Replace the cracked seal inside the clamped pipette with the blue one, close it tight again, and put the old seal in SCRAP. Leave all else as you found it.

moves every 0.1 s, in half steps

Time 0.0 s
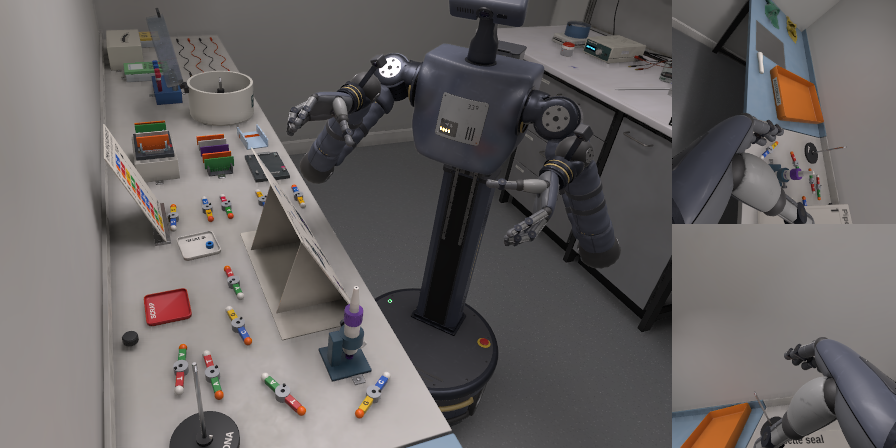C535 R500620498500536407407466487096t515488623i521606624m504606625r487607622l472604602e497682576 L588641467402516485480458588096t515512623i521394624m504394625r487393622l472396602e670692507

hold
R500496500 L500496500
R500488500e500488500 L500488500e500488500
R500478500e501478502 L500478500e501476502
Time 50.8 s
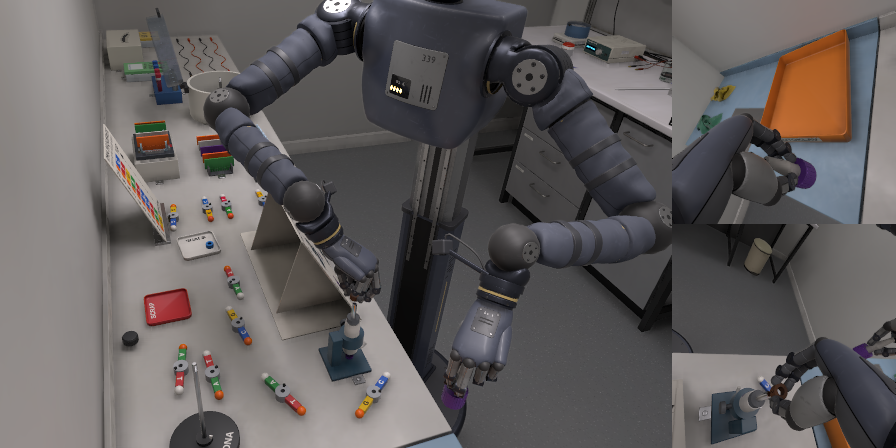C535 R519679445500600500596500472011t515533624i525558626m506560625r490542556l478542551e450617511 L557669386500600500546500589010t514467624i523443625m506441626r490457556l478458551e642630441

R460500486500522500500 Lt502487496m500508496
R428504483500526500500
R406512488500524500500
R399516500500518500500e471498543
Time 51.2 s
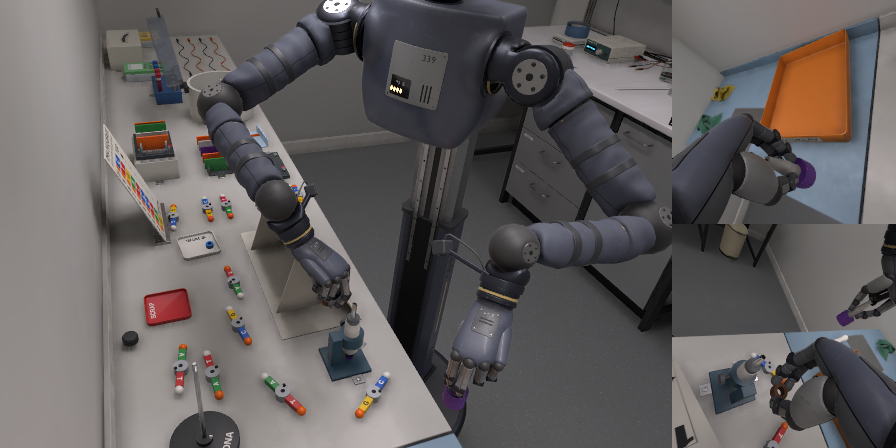C535 R503680442500600500590500456011t515533624i525558626m506560625r490542556l478542551e445617517 L557669386500600500546500589010t515467624i523443625m506442625r490457556l478458551e642630441

R397518508500514500500e471496546
R400520511500512500500e474498544
R400522516500512500500e478502543
R401522520500512500500e481504544
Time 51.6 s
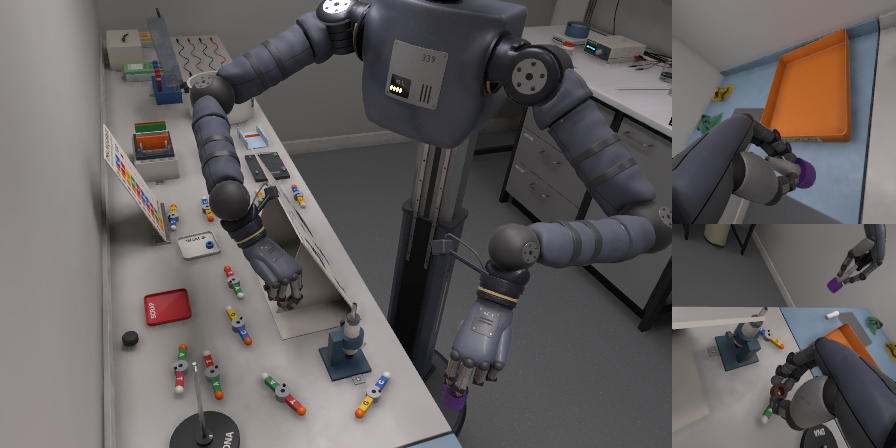C535 R481684445500600500585500448011t515533624i525558626m506560625r490542556l478542551e439616527 L557669386500600500546500589010t515467624i523443625m506442625r490457556l478458551e642630441

R403524524500510500500e484504542
R402524526500510500500e487504538
R405526530500510500500e488504537
R406528531500510500500e492506534
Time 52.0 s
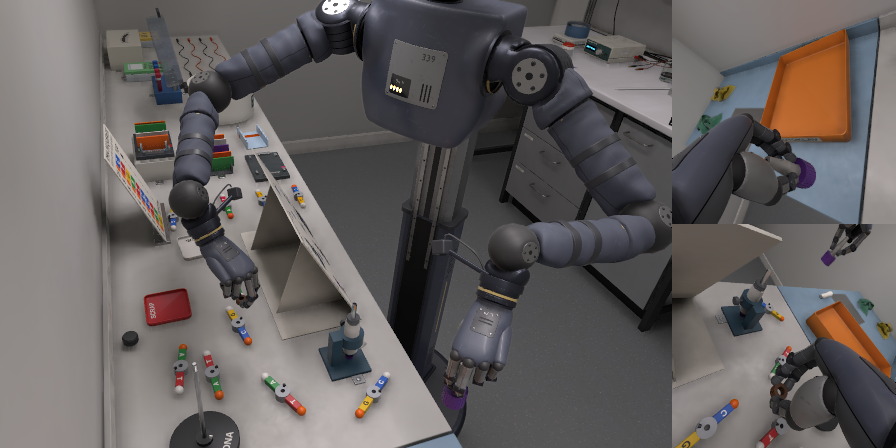C535 R460690451501600500581499441011t515533624i525558626m506560625r490542556l478542551e436617536 L557669386500600500546500589010t515467624i523443625m506442625r490457556l478458551e642630441

R408528535501510502500e493506529
R409530536501512502500e494506528
R410532538500512500500t503522492i496487495r500501500e497508524
R411534540500510500500e501512519
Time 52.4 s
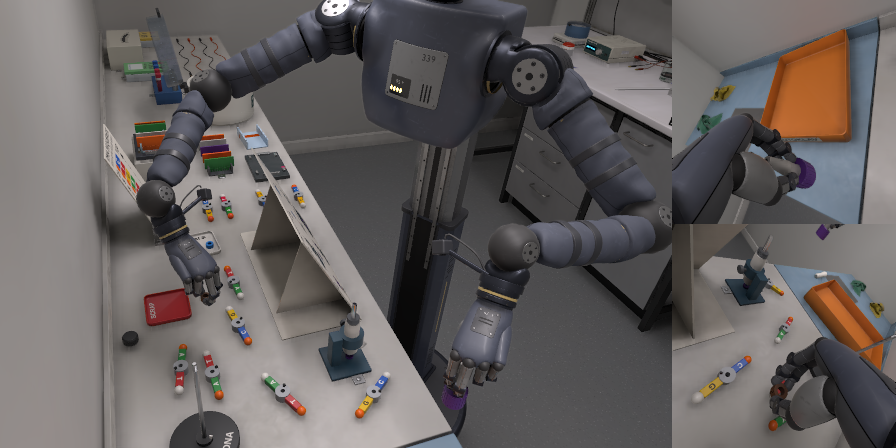C535 R440697459501600500576500435011t516533624i524559626m506560625r490543556l478542551e435619542 L557669386500600500546500589010t515467624i523443625m506442625r490457556l478458551e642630441

R413536543500512500500e503512515
R417540545500512500500e505514511
R424546548499514503500e506520508
R431552551499514503500e509522506
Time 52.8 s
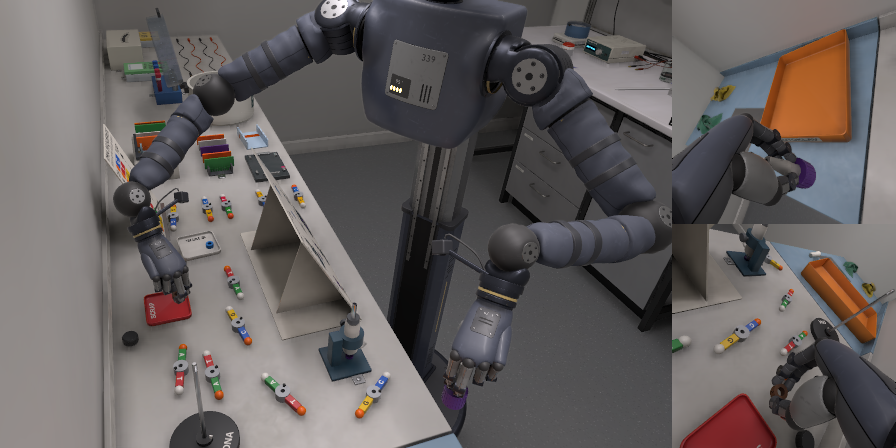C535 R423706469500600500569500428011t516533624i524559626m506560625r490543556l478542551e436622545 L557669386500600500546500589010t515467624i523443625m506442625r490457556l478458551e642630441

R439558553500518500500e513524501
R452562551500520500500e517530496
R472558538501518502500e517530496
R488548522501514502500e517524493
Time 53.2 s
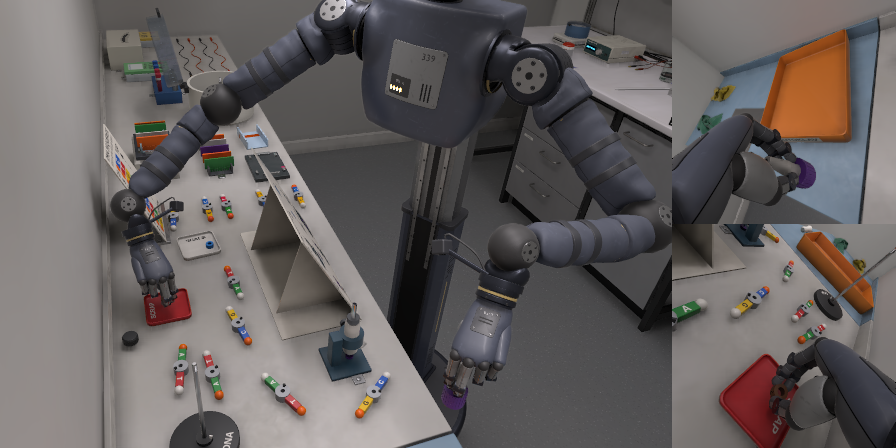C535 R414719478501600500559500419011t516533624i524559626m506560625r490543556l478542551e440628545 L557669386500600500546500589010t515467624i523443625m506442625r490457556l478458551e642629441

R498536511499510503500e512520492
R501526504498508501500e509516492
R499514503e504510492
Re501504497
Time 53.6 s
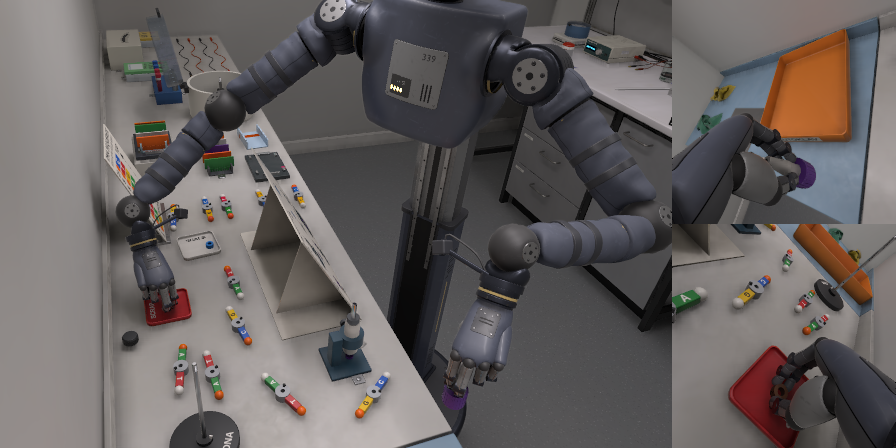C535 R414723480500600499555499417011t516533624i524559626m506560625r490543556l478542551e443631544 L557669386500600500546500589010t515467624i523443625m506442625r490457556l478458551e642630441

R501502502
Lt500487496
hold
R500496500
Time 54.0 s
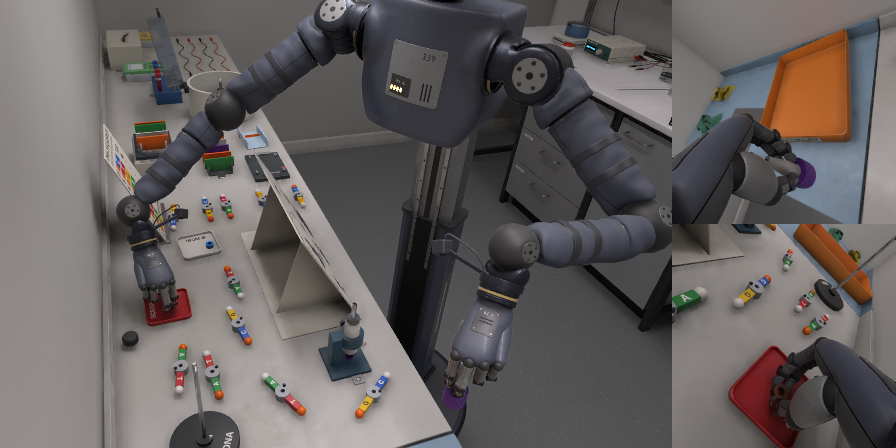C535 R414723480500600499555499417011t516533624i524558626m506560625r490543556l478542551e443631544 L557669386500600500546500589010t515467624i523443625m506442625r490457556l478458551e642629441

hold
hold
R500498500
R500502500t502520493i498489496m500490496
R500506500t501508497i499495498m500496498
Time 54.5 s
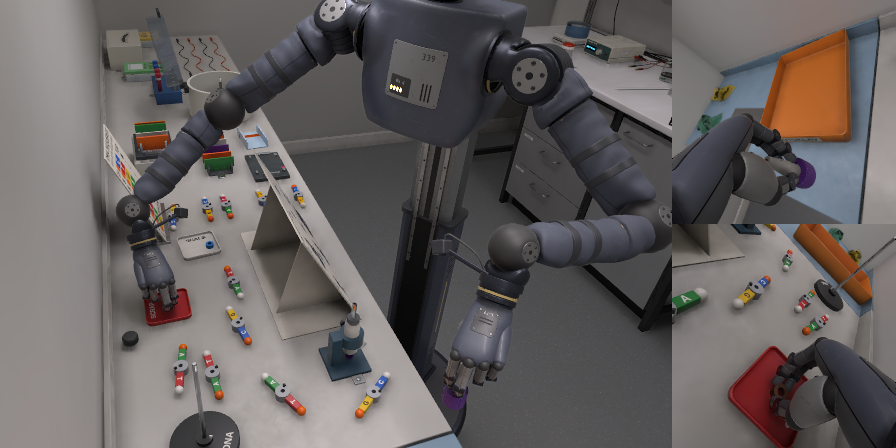C535 R414723480500600500555500417011t516533624i524559626m506560625r490543556l478542551e442631544 L557669386500600500546500589010t515467624i523443625m506442625r490457556l478458551e642629441

R502508499500502500500t500499500i500501500m500501500
Rt500498500i500502500m500502500
R501504502t500498500i500504500m500503500
R499492503502494499500t500496500i500505500m500504500
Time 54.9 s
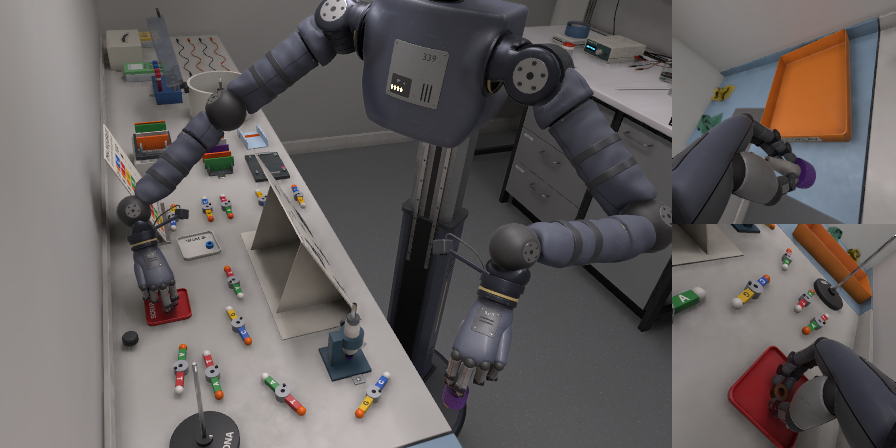C535 R414723479500600499554500416016t515530624i524560625m506563625r490543556l478542551e443631544 L557669386500600500546501589010t515467624i523443625m506442625r490457556l478458551e642629441

R501474504502486499500t500493500i500510500m500507500r500498503l500499501
R502444513500476500500t500495500r500497504l501497503
R505422530500470500500i500505500m500503500r500498507l501498505
R510418551500470500500i500501500
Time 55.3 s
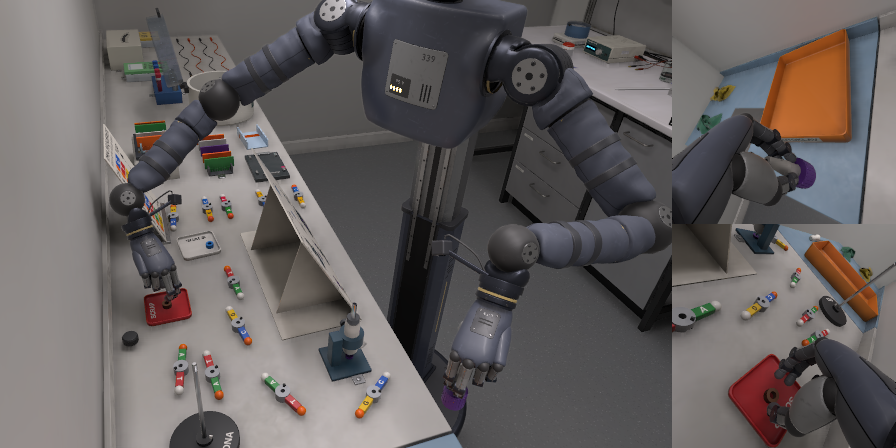C535 R414713482500600500567500426029t515525624i524570625m506569625r490540560l479539554e438625551 L557669386500600500546500589010t515467624i523443625m506442625r490457556l478458551e642629441

R515428569500472500500r500500504l500500502e467450584
R518442584500474500500l500500502e477450588
R518452592499476498500r500500502
R518462596501478497500r500500502
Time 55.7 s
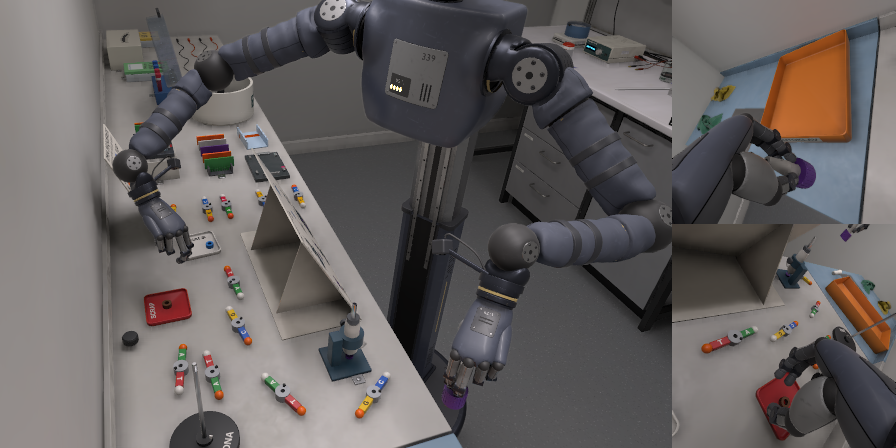C535 R418700500499600500580500441029t515524624i524569625m506569625r490540564l478539557e433615570 L557669386500600500546500589010t515467624i523443625m506442625r490457556l478458551e642629441

R519470598501480497500l500500502
R522478598502480499500
R520486595500480500500
R515494577499484498500
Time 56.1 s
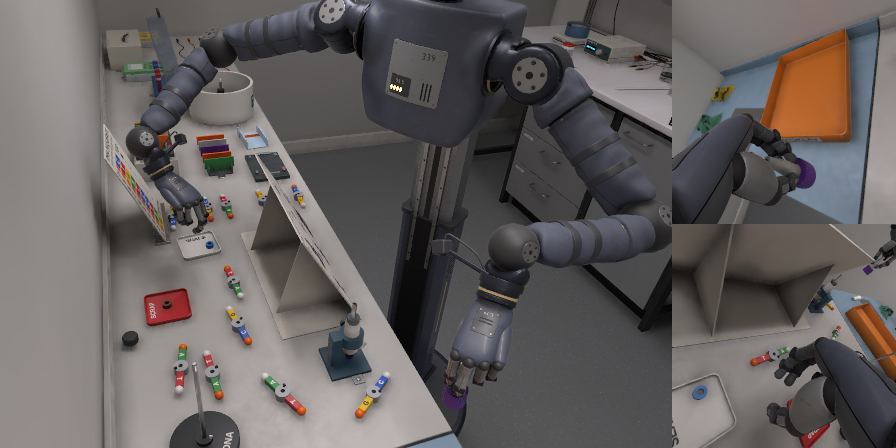C535 R422694521499600500589501454029t515524624i524569625m506569625r490540566l478539559e434607586 L557669386500600500546500589010t515467624i523443625m506442625r490457556l478458551e642629441

R510500555501488497500
R505504530502492499500
R502502511
hold
